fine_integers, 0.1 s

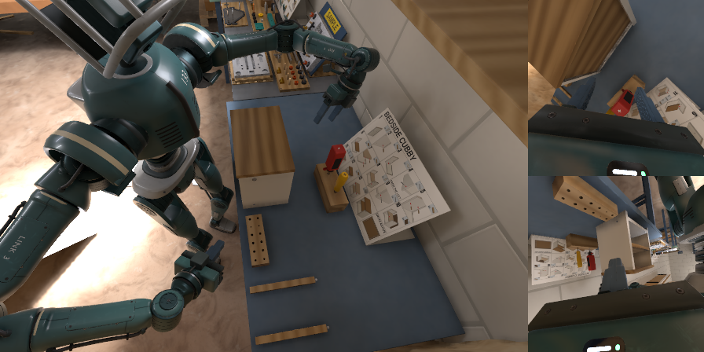R 323 -230 1037, 5 86 -51, -100 2 -6, 0. L 480 271 1118, -27 -26 -93, 52 77 -37, 70. Base. Camera 505 -369 1712, -19 50 -85, 93 37 1
32316,-22977,103737,-15843,15595,8374,0,47978,27103,111830,-8753,-27799,5004,7000,0,0,0

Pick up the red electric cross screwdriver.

32332,-22984,103687,-15841,15605,8382,42,50390,25817,111436,-10663,-28017,3654,7000,-4,3,-1
